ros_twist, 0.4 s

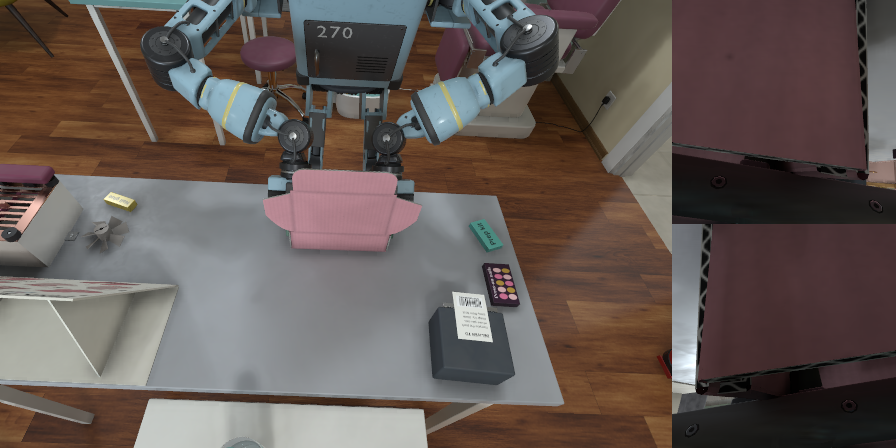R 598 -124 43, 64 -1 -77, -2 100 -3, 9. L 595 86 45, 67 3 -75, -1 100 4, 11. Base. Camera 1061 -42 693, -60 2 -80, -2 100 4

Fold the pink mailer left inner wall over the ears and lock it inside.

right_twist: {linear: {x: 0.000, y: 0.000, z: 0.000}, angular: {x: 0.00, y: 0.00, z: 0.00}}
right_gripper: {position: 0.000}
left_twist: {linear: {x: 0.003, y: 0.001, z: -0.006}, angular: {x: 0.02, y: -0.01, z: 0.02}}
left_gripper: {position: 0.025}
cmd_vel: {linear: {x: 0.000, y: 0.000}, angular: {z: 0.000}}
